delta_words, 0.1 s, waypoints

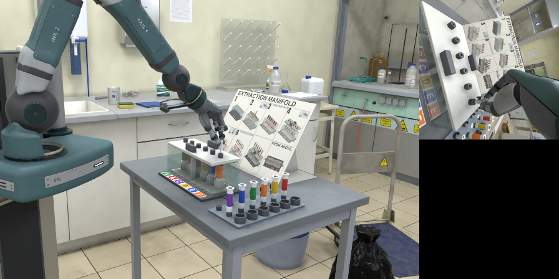R 39 295 1148, 37 91 -19, 55 -5 83, 0, tips 15 36 124, 16 59 126, 6 44 66. Base. Camera 464, 1 25 97, 100 -3 0

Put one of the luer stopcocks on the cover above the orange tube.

R down 9 tipaway 0 open 1t500504499i501494498m500501500 B500500500
